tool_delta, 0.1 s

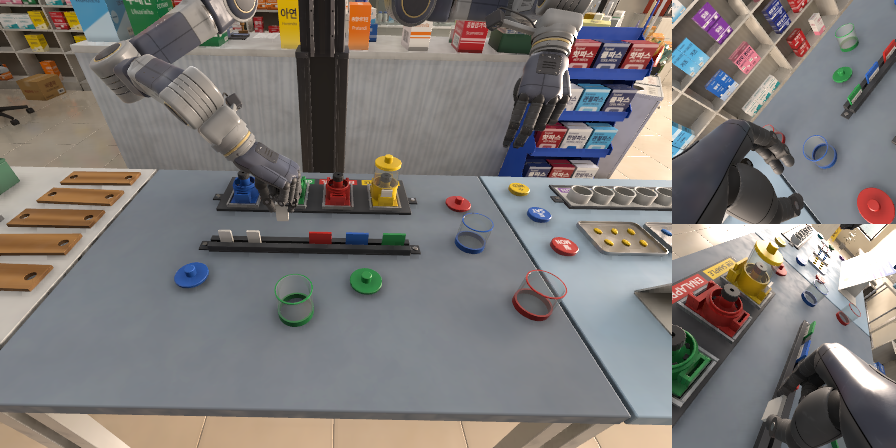R -98 366 492, 0 100 -1, 100 0 -1, 11, tips 15 28 124, 15 62 126, 7 45 65, -10 41 58, -21 41 52. L 336 243 558, -1 100 0, 36 0 93, 29, tips 15 -25 125, 23 -69 126, 6 -69 125, -10 -40 66, -21 -39 60. Base. Camera 445, 1 64 77, 100 -2 0

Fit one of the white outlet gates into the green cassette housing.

R550500486500501501489t501513497i502488497m500500499r499501499l500500499 L500500500500500500500t500500500i500500500m500500500r500500499l500500500 B500500500
